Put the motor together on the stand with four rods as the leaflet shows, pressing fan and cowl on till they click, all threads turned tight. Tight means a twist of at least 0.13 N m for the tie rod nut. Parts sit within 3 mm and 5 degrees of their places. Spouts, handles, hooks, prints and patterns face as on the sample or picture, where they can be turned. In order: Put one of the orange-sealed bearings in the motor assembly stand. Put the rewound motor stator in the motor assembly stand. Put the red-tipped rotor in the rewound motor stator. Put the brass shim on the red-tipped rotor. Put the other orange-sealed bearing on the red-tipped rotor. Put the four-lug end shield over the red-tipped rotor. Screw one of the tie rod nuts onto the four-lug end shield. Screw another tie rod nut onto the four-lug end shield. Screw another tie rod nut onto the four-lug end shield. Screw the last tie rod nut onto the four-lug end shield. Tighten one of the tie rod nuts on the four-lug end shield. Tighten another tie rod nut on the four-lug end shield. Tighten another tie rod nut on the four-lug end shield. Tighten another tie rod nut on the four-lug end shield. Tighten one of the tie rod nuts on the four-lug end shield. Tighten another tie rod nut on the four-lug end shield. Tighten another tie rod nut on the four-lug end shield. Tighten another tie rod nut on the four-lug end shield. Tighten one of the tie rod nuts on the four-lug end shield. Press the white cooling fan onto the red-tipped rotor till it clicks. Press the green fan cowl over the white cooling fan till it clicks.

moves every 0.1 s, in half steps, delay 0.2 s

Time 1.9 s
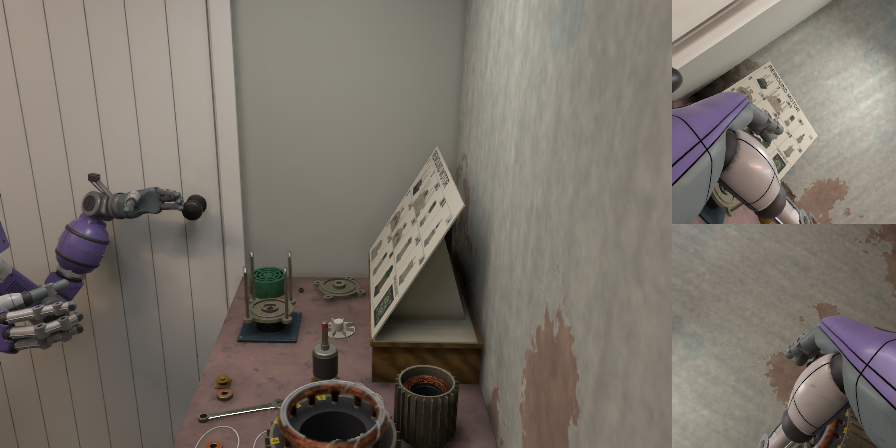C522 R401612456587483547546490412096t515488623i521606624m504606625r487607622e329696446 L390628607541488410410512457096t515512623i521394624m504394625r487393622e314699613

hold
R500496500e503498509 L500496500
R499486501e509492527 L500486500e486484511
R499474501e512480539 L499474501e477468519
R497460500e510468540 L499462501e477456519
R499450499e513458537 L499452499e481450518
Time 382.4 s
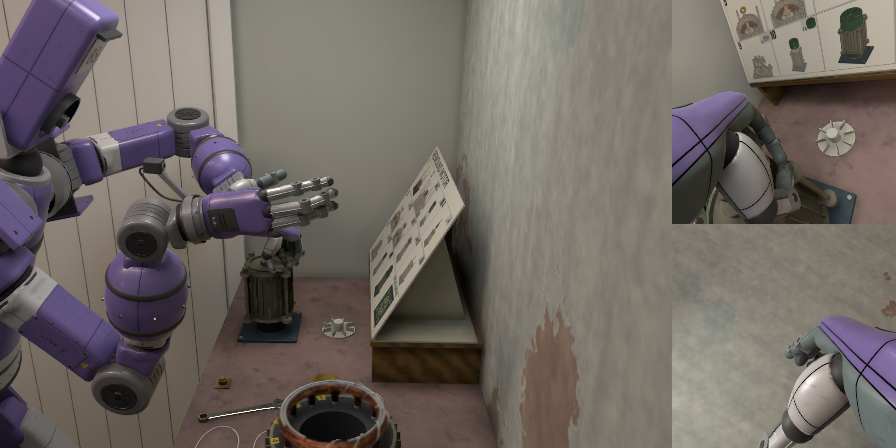C522 R485572464579482559559490420096t515488623i521606624m504606625r487607622e414655472 L469653569500600501423501437001t518467606i519444608m507457572r490459564e412587615

L501502499500604500500t500494497m500500497
L501502499500602503500i501508496m500500497r500499497e457488527
Re499498501 L501502499499590501500t500493496i501509495m500500497
L501502499499578499500
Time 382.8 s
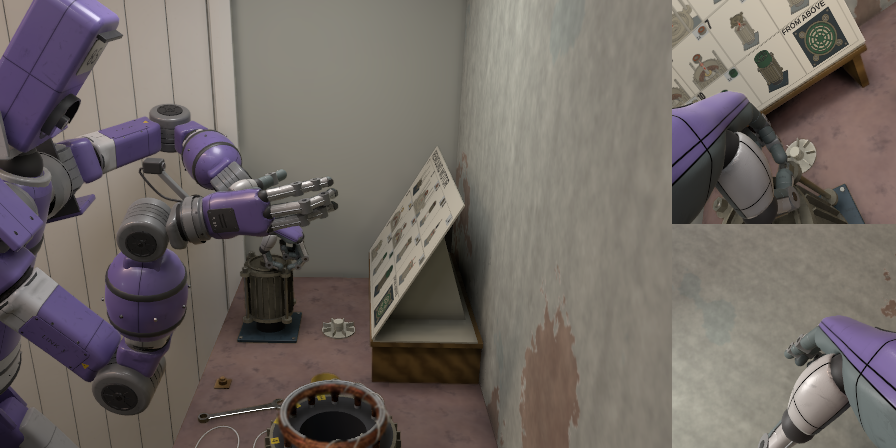C522 R485572464579483559559490420096t515488623i521606624m504606625r487607622e414655472 L470653568500600501400500506001t518466606i519443608m507457568r490459561e398588626

L500502500500570500500t501493496m500500497r500499498
L501502499500572500500
L501502499500572500500e514542495
L501502499499576501500m500499499r500499499e526556487
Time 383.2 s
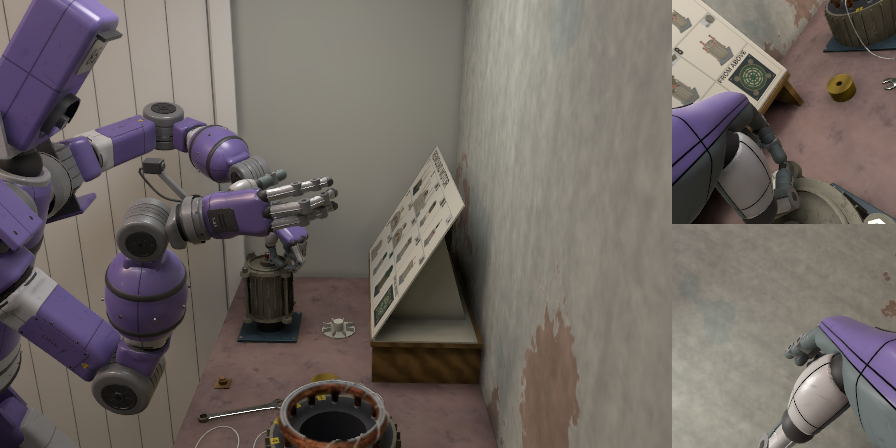C522 R485572464579482559559490420096t515488623i521606624m504606625r487607622e414655472 L470653568500600501422499562001t518466606i518443608m507456565r490458558e396587628

L501502499500588503500
L499502499500598500500
L499502499500604500500
L499502499500598503500e568508435
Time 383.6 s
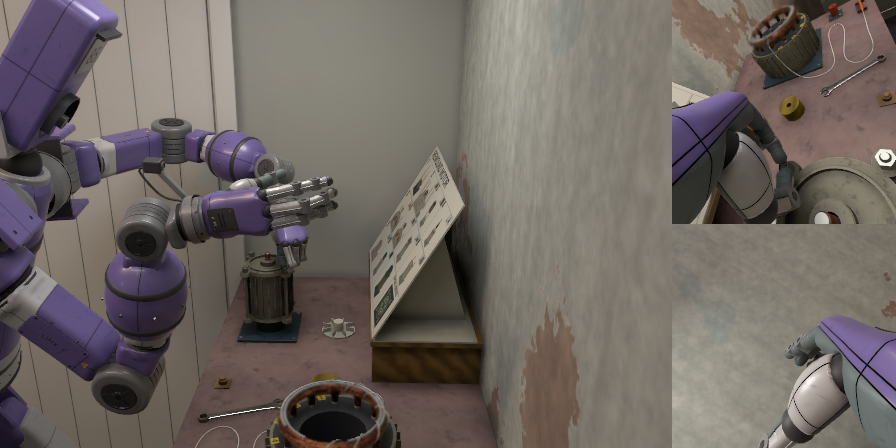C522 R485572464579483559558490419096t515488623i521606624m504606625r487607622e414655472 L470653568500600501468499595001t518466606i518443608m507456563r490457556e401596625

L499502499501576501500
L499502499500552500500
L499502501500524500500
L499502501501508501500
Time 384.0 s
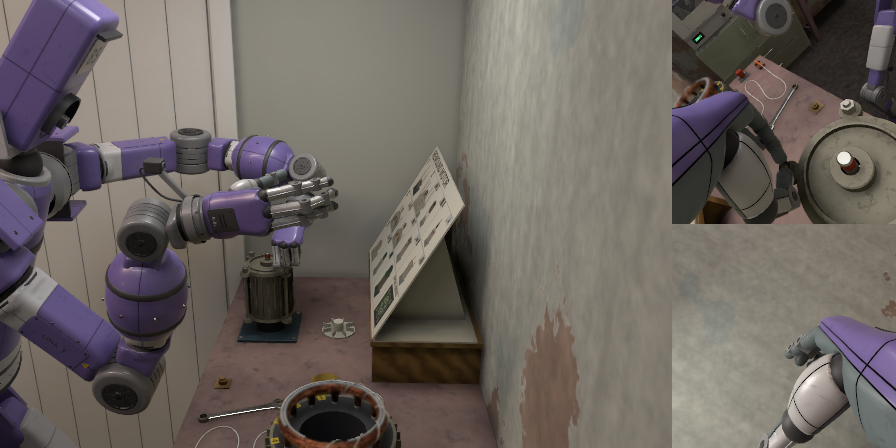C522 R485572464579483559558490419096t515488623i521606624m504606625r487607622e414655472 L470653567500600500535500594001t518466606i518443608m507456563r490457556e414599613

hold
hold
L500500500t500496498i501506497
Lt500499500i500501500
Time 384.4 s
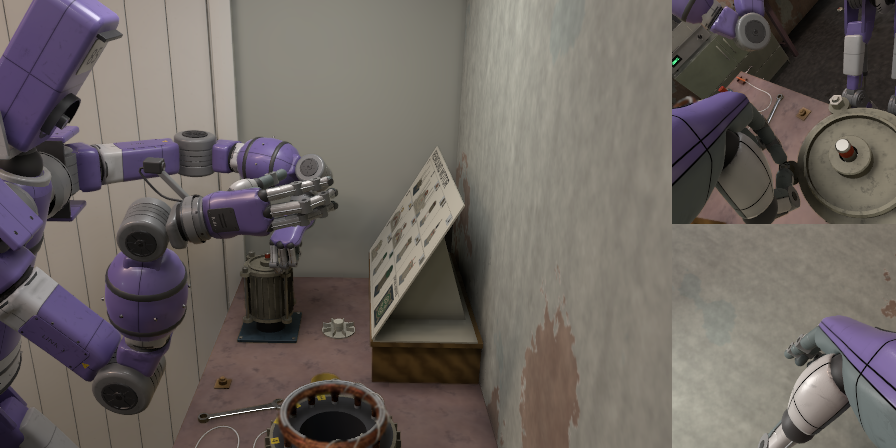C522 R485572464579482559559490420096t515488623i521606624m504606625r487607622e414655472 L470653567500600500545500589001t518466606i518443608m507456563r490457556e416599611

L500496500t500501500i500499500
L500494500500496500500t500502500i500498500
L501496501500478500500t500503500i500497500
L501500501500454500500t500505500i499493500m500501504r500501503
L500500503501426499500t500502500i499494499m500501507r500502506e448490555
L501500504500404497500m500501507r500503507
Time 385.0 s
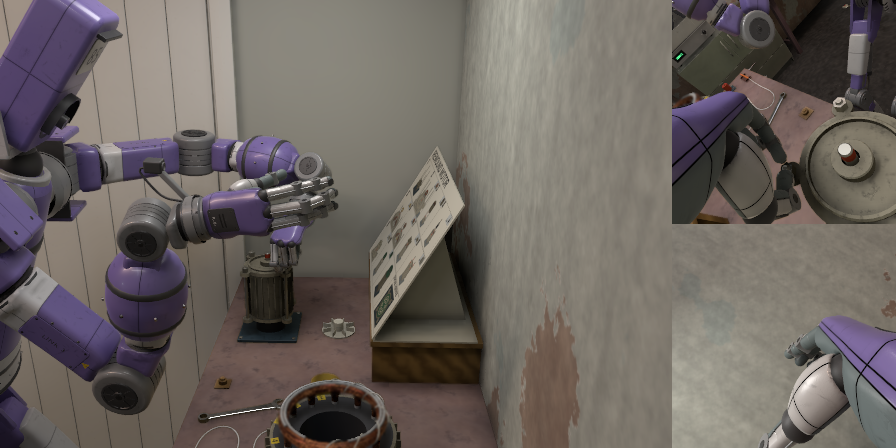C522 R485572464579482559559490420096t515488623i521606624m504606625r487607622e414655472 L470652567500600501539500592004t518468606i518441609m507456563r490457556e415599612

L500498503499398499500m499500506r500502506
L500498503499396499500m499500504e434476549
L500498500499408499500m500500503r500500502
L500498500497418497500i500501500
